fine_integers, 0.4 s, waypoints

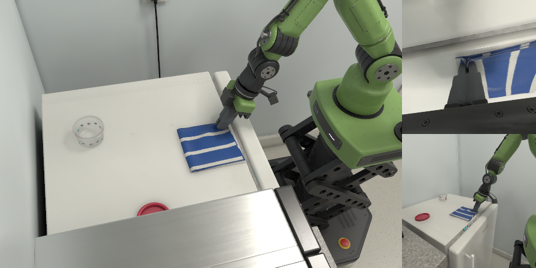R 435 -16 20, 37 0 -93, 0 100 0, 3. Camera 744 668 882, -22 -59 -78, -96 26 7
43477,-1579,2049,46,27602,44,276

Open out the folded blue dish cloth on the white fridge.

43800,-1606,3989,31,27550,6,29
